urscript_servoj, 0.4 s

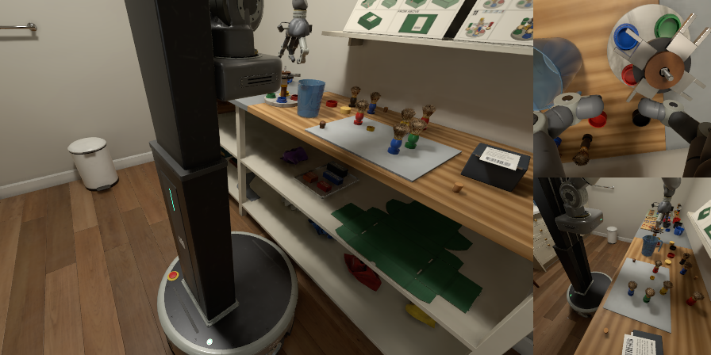R joints -7 44 34 86 -47 68 -43, 600 307 1053, 1 0 -100, 30 95 0, 38, tips 0 -33 158, 30 123 158, 0 28 160, -30 124 157. Torso joints 862. Base. Camera -310 -583 1226, 54 64 -55, 78 -63 3
servoj([-0.1183, 0.7629, 0.5974, 1.5064, -0.8141, 1.1878, -0.7487])
rq_move(192)
set_thumb([0.000, -0.033, 0.158])
set_index([0.030, 0.123, 0.158])
set_middle([0.000, 0.028, 0.160])
set_ring([-0.030, 0.124, 0.157])
set_torso([0.862])
set_base([0.000, 0.000, 0.0000])

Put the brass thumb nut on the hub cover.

servoj([0.0968, 0.6790, 0.5793, 1.6942, -0.7047, 1.0305, -0.5385])
rq_move(202)
set_thumb([0.000, -0.030, 0.158])
set_index([0.030, 0.122, 0.158])
set_middle([0.000, 0.024, 0.159])
set_ring([-0.030, 0.121, 0.160])
set_base([0.000, 0.000, 0.0001])
